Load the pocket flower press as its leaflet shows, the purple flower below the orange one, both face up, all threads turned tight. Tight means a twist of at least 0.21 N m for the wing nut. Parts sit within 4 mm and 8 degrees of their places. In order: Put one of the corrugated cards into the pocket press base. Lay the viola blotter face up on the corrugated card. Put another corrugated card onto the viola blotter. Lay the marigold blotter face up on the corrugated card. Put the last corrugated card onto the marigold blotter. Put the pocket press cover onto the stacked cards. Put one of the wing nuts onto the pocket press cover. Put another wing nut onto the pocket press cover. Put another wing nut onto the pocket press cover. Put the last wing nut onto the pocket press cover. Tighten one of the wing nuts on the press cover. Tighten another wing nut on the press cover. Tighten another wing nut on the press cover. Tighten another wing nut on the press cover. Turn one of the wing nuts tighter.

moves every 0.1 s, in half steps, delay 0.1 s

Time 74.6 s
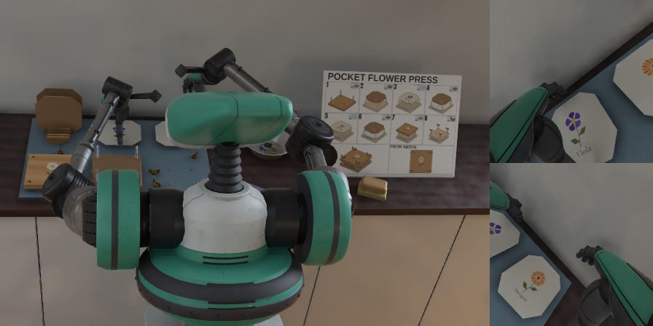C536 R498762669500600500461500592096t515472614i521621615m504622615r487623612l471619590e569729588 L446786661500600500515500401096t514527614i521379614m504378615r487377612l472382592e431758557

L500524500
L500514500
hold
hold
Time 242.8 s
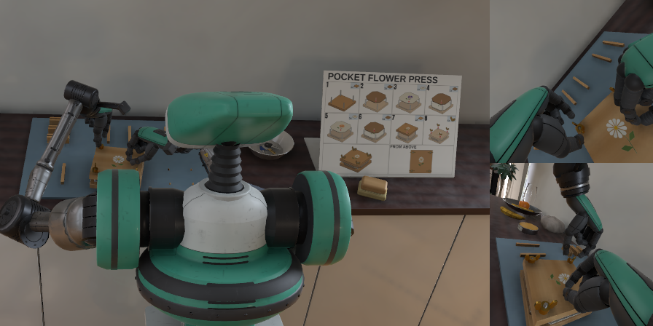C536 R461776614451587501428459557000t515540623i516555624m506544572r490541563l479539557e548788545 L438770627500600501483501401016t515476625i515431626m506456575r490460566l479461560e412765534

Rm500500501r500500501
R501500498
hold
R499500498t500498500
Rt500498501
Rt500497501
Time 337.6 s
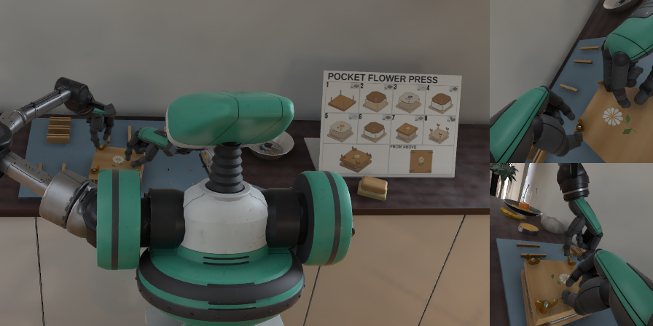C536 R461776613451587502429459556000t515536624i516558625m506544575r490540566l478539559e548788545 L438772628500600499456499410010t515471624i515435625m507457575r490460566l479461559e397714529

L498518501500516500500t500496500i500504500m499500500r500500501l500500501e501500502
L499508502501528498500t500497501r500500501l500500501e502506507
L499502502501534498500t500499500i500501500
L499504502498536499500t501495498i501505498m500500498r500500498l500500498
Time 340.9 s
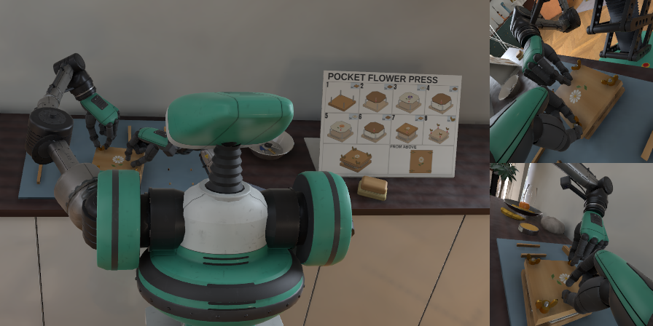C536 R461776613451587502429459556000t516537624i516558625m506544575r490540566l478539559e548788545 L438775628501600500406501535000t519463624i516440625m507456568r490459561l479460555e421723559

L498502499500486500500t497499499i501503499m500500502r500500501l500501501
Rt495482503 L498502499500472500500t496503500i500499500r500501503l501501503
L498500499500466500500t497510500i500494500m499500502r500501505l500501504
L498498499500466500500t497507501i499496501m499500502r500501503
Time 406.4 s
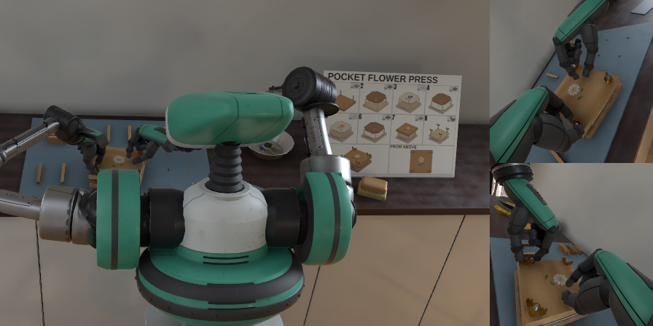C536 R461775616451587502430459558000t515536624i516558626m506544575r490540566l479539559e561690578 L437775603500600500454500411000t523463623i516441625m506456568r490460560l479460554e390723506

L504504501498538499500t489498499i501508498m500500499r500499500
L504504499499538498500t491497499i501507498m500500502r500499501l500501501
L505504497498538499500t490495499i502509498
L507504498498532499500t488494499i501510497m500500501e502492517
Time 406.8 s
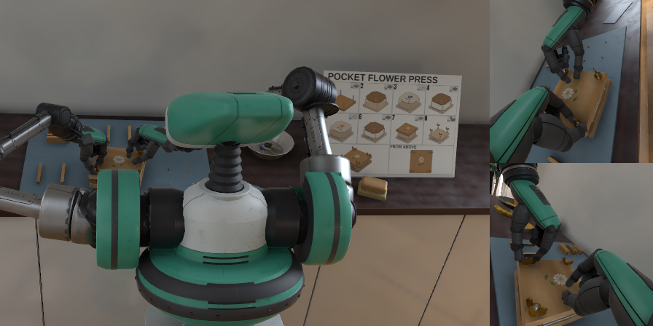C536 R461775617451587502430459558000t515536623i516558626m506544575r490540566l479539559e561690578 L437775603500600501433501425000t529463623i516441625m507456568r490459560l478460554e390723508

Lt487494499i502511497
Rt495483503 Lt486493498i502513496m500500499
Lt486491497i503514495m500500498r500500499l500499499
Lt486490498i503515495m500500498r499499498
Rt495484503 L508504492498496499500t486490497i503516494m500500497l501499498
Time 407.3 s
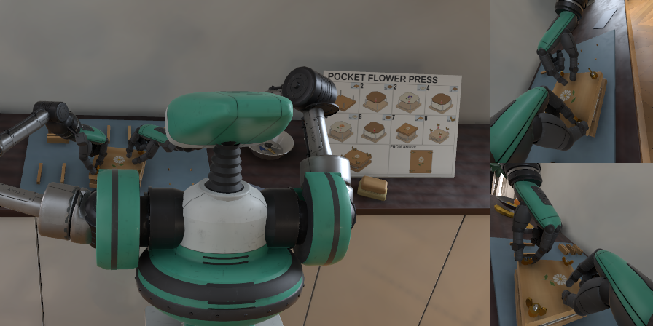C536 R461775617451587502430459558000t515536624i516558626m506544575r490540566l479539559e561690578 L437775604501600501427501431000t532461622i516442625m507456567r490458559l478459554e390722510

L510504492498482499500i503515495r500499498
L510504492498472501500t485495499i502513496m500499498r500499498l500499498
L508504492498470501500t490496499i502511496
L508504494500468500500t491498500i502509497
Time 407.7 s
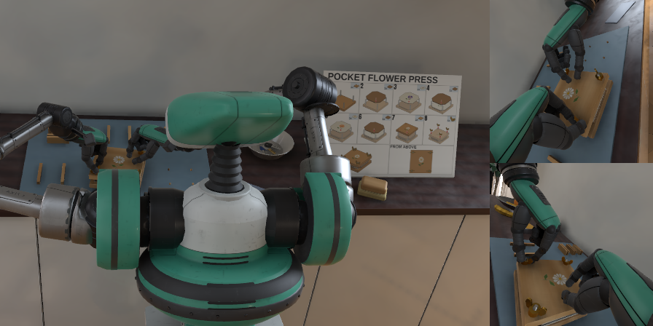C536 R461775617451587502430459558000t515536624i516558626m506544575r490540566l479539559e561690578 L437775603500600500442500418000t529459622i516443625m507455564r490457557l478458552e390722507

L507504496500466500500t491502501i501505498m500502503r500502503l501502503
L505504497500466500500t491510503i499495500m500503506r500504505l501503505
L504502499500466500500t491511502i500493500m500501506r500501505l500501504
L504496499500474500500t489513502i499493500r500500503l500500503
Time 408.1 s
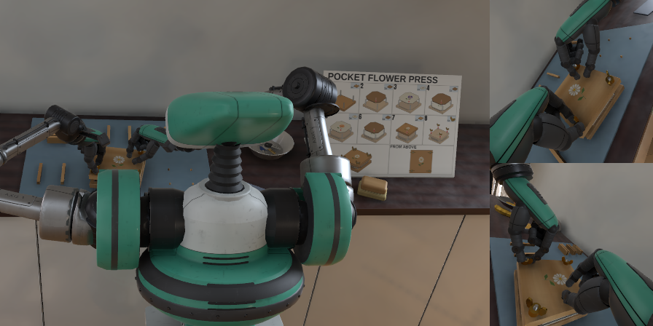C536 R461775616451587502430459558000t515537624i516558626m506544575r490540566l479539559e561690578 L438775602500600500462500407000t524462623i515440625m507458569r490460561l479461555e390723506

L502486501t490514501i500491500m500500502r500500502
R501520498 L499476502t492511500i500492500m499500502r500500502l500500502
L499470504i500495500m499500502r500500502
L499478502t501499500i500501500m500500502r500500502l500500502
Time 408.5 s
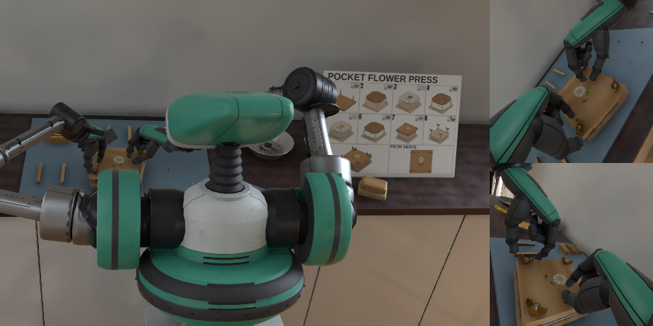C536 R461775616451587502430459558000t515537624i516558626m506544575r490540566l479539559e561690578 L438771602500600500470500405020t512479625i515429625m506457572r490460564l478460558e390722505

L499490504t504496500m500499502r500500502l501500501
hold
hold
L499502504500498500500
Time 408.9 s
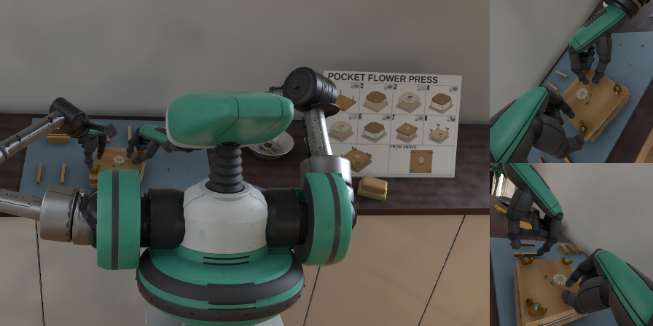C536 R461775616451587502430459558000t515537624i516558626m506544575r490540566l479539559e561690578 L438769602500600500470500405017t515476624i515430625m506456574r490460566l479460559e390722505

L499498510500494500500t500498500i500503500
L499494520500490500500t500493499i500507499m500500498r500500498l500500499
L497496534500482500500t500498500i500502500m500501500r500501500l500501500
L498500545500474500500t500501500i500499500m500500501r500500501e507482541
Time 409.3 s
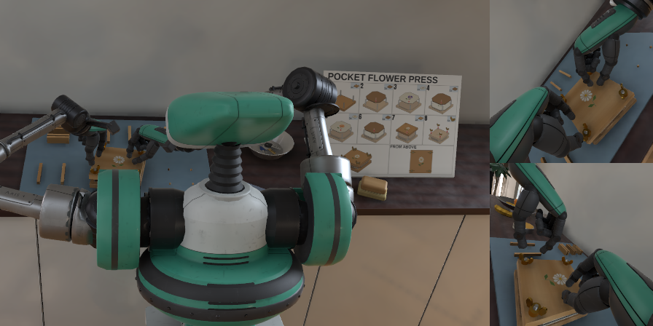C536 R461775616451587502430459558000t515537624i516558626m506544575r490540566l479539559e561690578 L438768605500600500475500403011t515472624i515435625m506456573r490460565l479460559e390721507

L498504551500470500500r500500501e512480553
L500502554499468502500
R501522498 L500506554499468502500
L499502556502468501500
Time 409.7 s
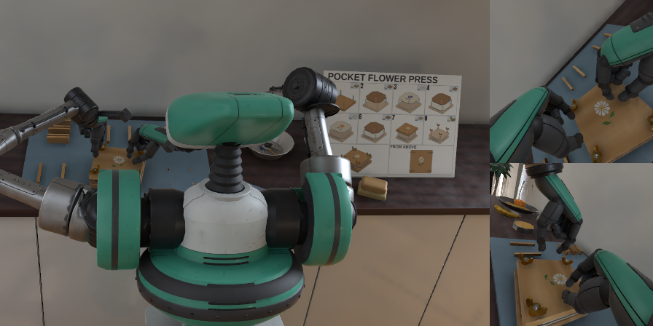C536 R461775616451587502430459558000t515537624i516558626m506544575r490540566l479539559e561690578 L438768616501600499498499400014t515474624i516433625m506456574r490460566l479461559e392718518

L498504551502470501500
L498504547502472501500
L498504539500476500500
L499502527500484500500
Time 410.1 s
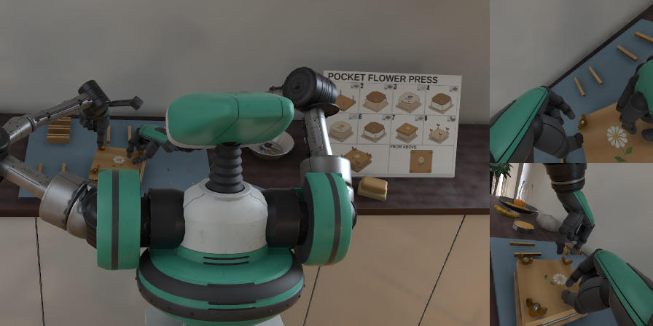C536 R461775616451587502430459558000t515537624i516558626m506544575r490540566l479539559e561690578 L438769627501600500521499402014t515474624i516433625m506456574r490460566l479461559e397715531

L500502515499492502500
Rt494482502
hold
hold
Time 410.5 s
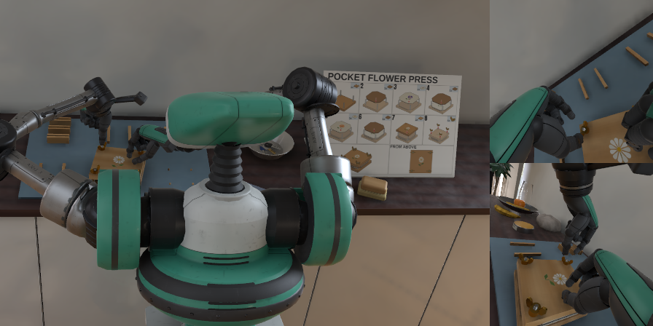C536 R461775616451587502430459558000t515537624i516558626m506544575r490540566l479539559e561690578 L438769628500600499525499403014t515474624i516433625m506456574r490460566l479461559e399715533

L502516501t500497500i499502500
L504530499i500502500e500500500
L502534499t501488497i501511497m500500498r500500498l500499499
L502528501501504498500t500496500i500504500m500500499r500499500l501500500
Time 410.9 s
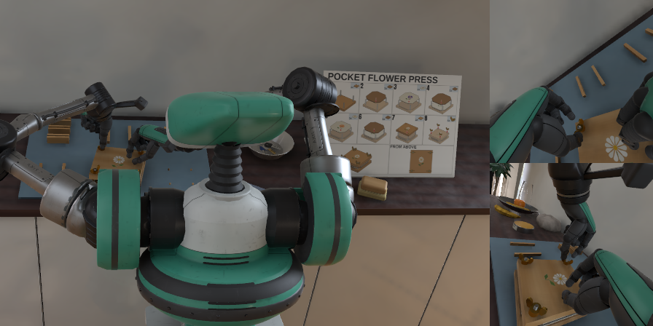C536 R461775616451587502430459558000t515536624i516558626m506544575r490540566l479539559e561690578 L439773628500600499525499403007t515469624i516437625m506456574r490460566l478461559e399715533

L500520500500516500500t500498501i500502501m500500501r500500501l500500501
L498506501500528500500i500500501m500500501r500500501l500500501
L498502501500534500500t500497500i500498500
L499502502501534498500t500495498i500506498m500500499r500500499l500500499
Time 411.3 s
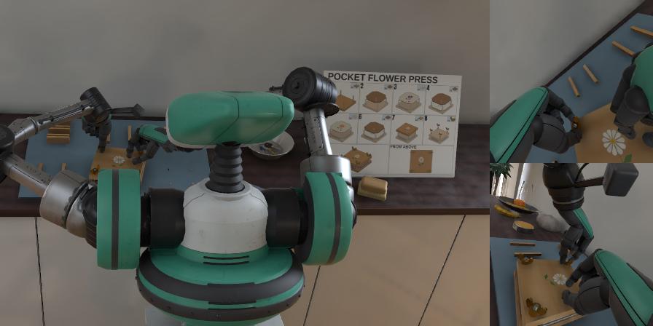C536 R461775616451587502430459558000t515536624i516558626m506544575r490540566l479539559e561690578 L439775628500600500511500401005t515467625i516438625m506456574r490460566l478461560e398717531

L499502502499534498500t501488495i502514495m500500497r500500497l501500497
L499502504498536499500t501484494i503518494
L499502504500536500500t501484494i503518493m500500497r500500497l501499497
L499502502501536498500t499485495i503517494m500500497r500500497
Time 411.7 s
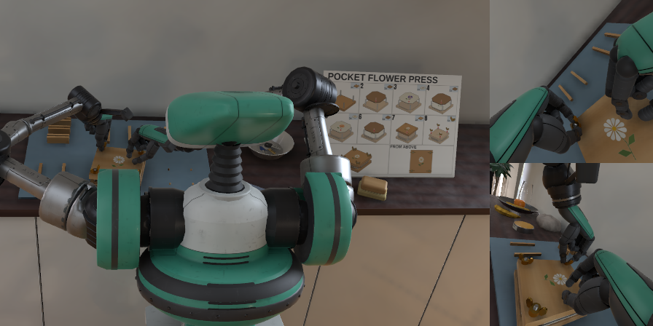C536 R461775616451587502430459558000t515536624i516558626m506544575r490540566l479539559e561690578 L438775628500600500485500401001t518464623i516440625m506456572r490460564l479461557e396718529

L499502502501536498500t496491497i502511496m500500497r500500497l500500498
Rt495483503 L501502502498536499500t494497499i501506498m500500497l500500498
L504504501498538499500t495497499r500499499l500500499e503498505
L504504501498538499500i501507498m500500501r500499500l500500501
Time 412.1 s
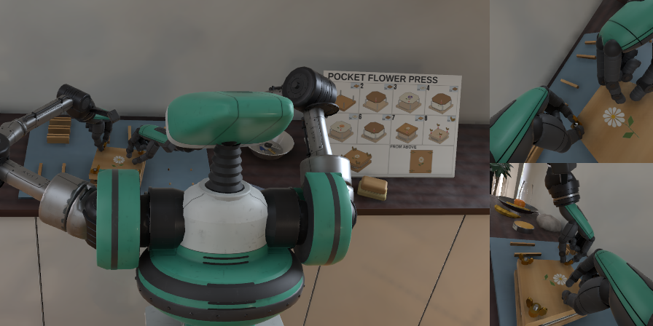C536 R461775616451587502430459558000t515536624i516558626m506544575r490540566l479539559e561690578 L438775628500600500457500410002t523464623i515439625m507456568r490460560l479460554e396719529

L504504499498538499500t493495499i501509498
L506504500498536499500t492494498i502510497m500500501
L508504500499524498500
R501520498 L509504498498512499500t489493498i502512496m500500499
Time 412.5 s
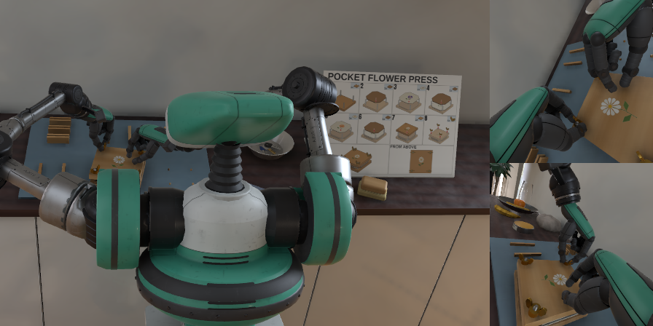C536 R461775616451587502430459558000t515536624i516558626m506544575r490540566l479539559e561690578 L438775629501600501439501421000t528463623i516440625m507456569r490459561l479460555e397721531

Lt489491497i502512496l500500499
Rt496484502 Li502513496m500500499r500499499
L509504496498508499500t489490497i503514495m500500499l500499499
Rt496485502 L509504496498520499500t489489497i503515495
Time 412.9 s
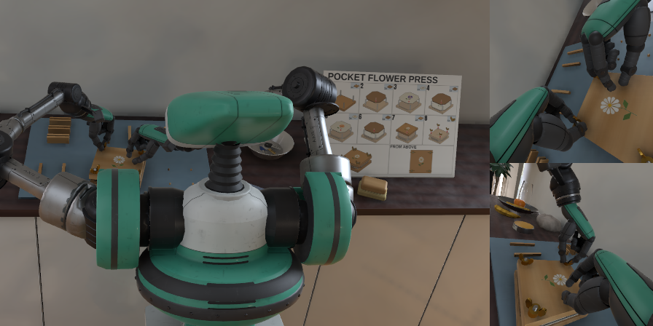C536 R461775617451587502430459558000t515536624i516558626m506544575r490540566l479539559e561689578 L437775629500600501438501421000t529462622i516440625m507456568r490459560l478460555e397721531

L509504496498530499500t489488496i503516494m500500499r499500499
L510504494498524499500t488488496i503517494m500500498l501500499
Lt486491497i503518493r500500498
Rt495486502 Lt486491497i503518493m500500498r500499498l500500499
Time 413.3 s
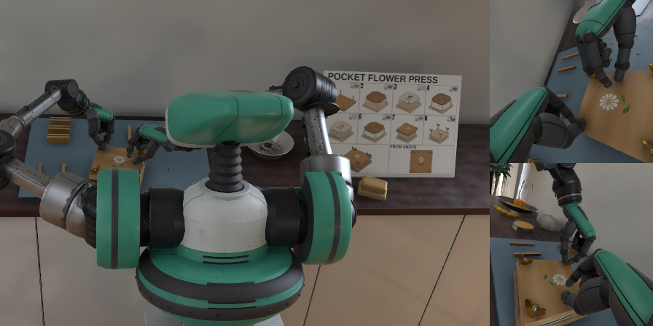C536 R461775617451587502430459558000t516535624i516558626m506544575r490540566l479539559e561689578 L437775629501600501429501429000t532456620i516442625m507456566r490458559l479459554e398722533

Lt486490496i503518492l500499498
Lt486492497i503514494m500499498r500499498
R501518498 L510506492496490499500t485499500i501506498m500499498r500499498l500499498
L511506491496476499500t485500500i501505498
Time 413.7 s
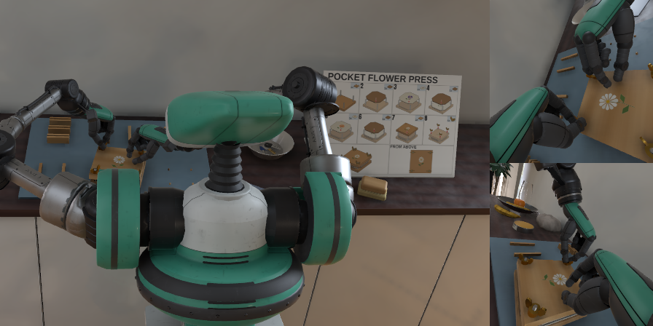C536 R461775617451587502430459558000t515536624i516558626m506544575r490540566l479539559e561689578 L437775629500600501430501429000t531456621i517446623m507455564r490457557l478458552e398722533

Rt495487503 L511506491498470499500
L510508492498468499500t491500500i501505498
Rt495487502 L510508494496466499500t491503501i500502499m500500502r500501502l500501501e496486491
L507508496496466499500t492508503i499496501m500501503r500501504l501502505
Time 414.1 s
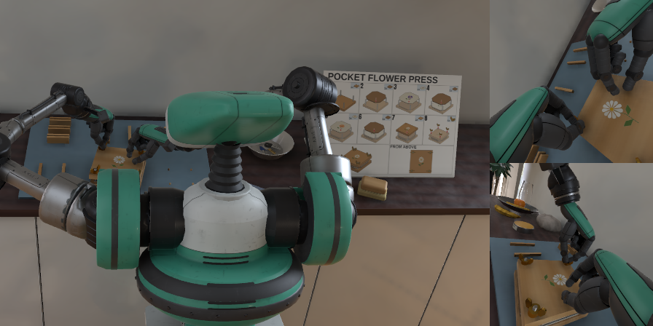C536 R461774616451587502430459558000t515536625i516558626m506544575r490540566l479539559e561689578 L438775629500600501449501414000t527458621i516445624m507455563r490457556l478458551e397721530

L507506496498466499500t491515503i498488502m499501509r500503507l501502506
L507502498498468499500t491513503i499491502m499501505r500502507
L506494500498480499500t489517502i499484502m500500503
L501484502t491512500i499488500m500500502l500500502
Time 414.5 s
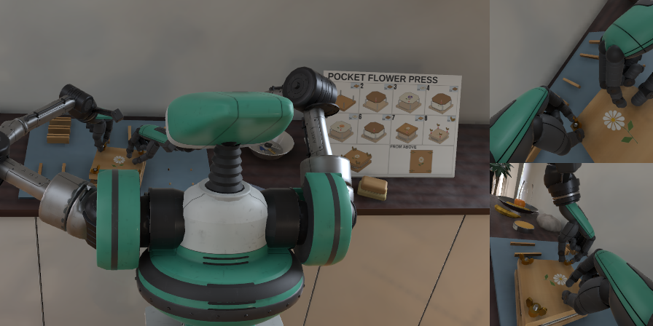C536 R461775616451587502430459558000t515536624i516558626m506544575r490540566l479539559e561690578 L439775628501600500470500404009t518470624i515437625m506456570r490460564l479460557e396718529

R501520498 L499474502500498500500t495508500i500491500r500500502
L498472501t501500500i500499500m500500502l500500502
L498484501t503496500i500504500m500500502
hold
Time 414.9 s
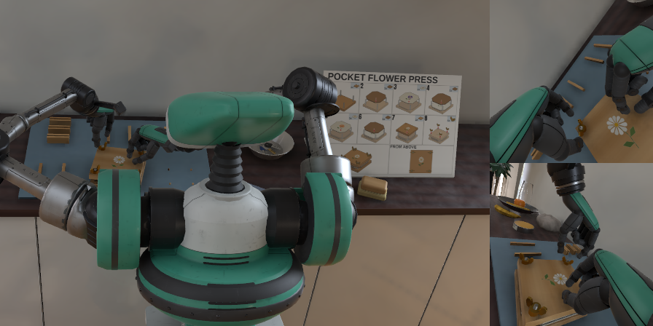C536 R461775616451587502430459558000t515537624i516558626m506544575r490540566l479539559e561690578 L439769628501600500472500404021t513478624i515427625m506456573r490460566l478460559e396717528

R500520500 L499502502i500503500
Lm500500501
Rt495486503 Lt501498500i500503500
R500510500 L498498501501504498500t500493500i500508500
R500498500 L498494501503512497500t500494500
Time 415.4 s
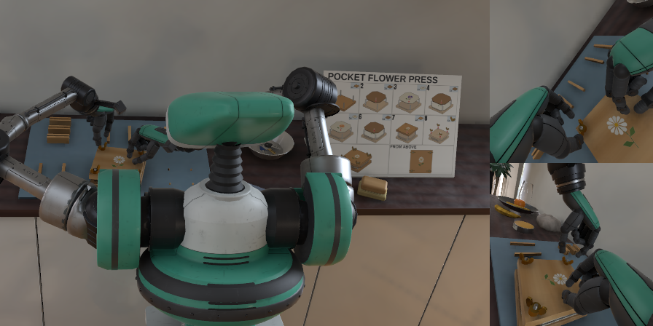C536 R461775616451587502430459558000t515537624i516558626m506544575r490540566l479539559e561690578 L439769628500600500472500404016t515475624i515431625m506457574r490460566l478460559e396717528

R501478498 L499496496508520494500t501491498i501509498m500500499r500500499l501500499
R501462496500496500500t496486501i499502500 L505498489511526491500t500499500i500502500m499500500r500500499l501501500
R500458494504486501500t500491500i499508500 L506500485511530489500t500498500i500503500m499500500r500499500
R500472492509476498500t503499498i499511500 L506500485511532489500m500500501r500500501l500500501
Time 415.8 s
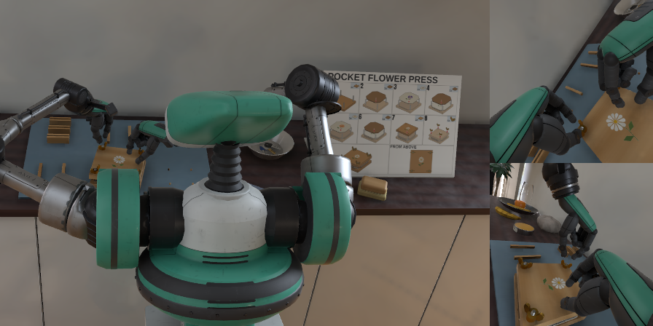C536 R461770616451587501429459557013t511524627i516558626m506544575r490540566l479539559e563687577 L439768627505600505460507409003t515467623i516440625m506457574r490460566l479461559e395719525

R500488492511468499500t504503498 L504504486511534489500t500497500i500502500
R500498492513466499500 L504504486512534487500t500493498i501507498m500500499r500500499
R504502495515466500500 L506502487512532487500t501483494i503517493m500500497r500500497l500500497
R505500495515466500500t501501500 L504500486511532489500t500501500i500499500m500499500r500500499l500501500e498510493
